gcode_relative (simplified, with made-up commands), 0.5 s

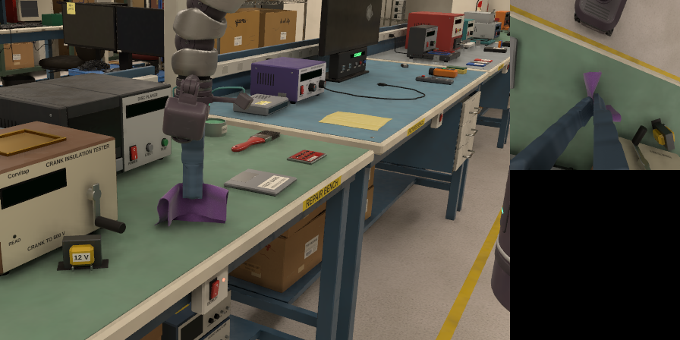R 666 153 64, -1 3 -100, -51 86 3, 2. Camera 59 1024 450, 46 -83 -31, -87 -49 4

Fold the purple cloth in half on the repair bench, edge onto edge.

G91 G1 X11.3 Y-20.5 Z-13.3 A8.6 B5.0 C0.5 S0.0
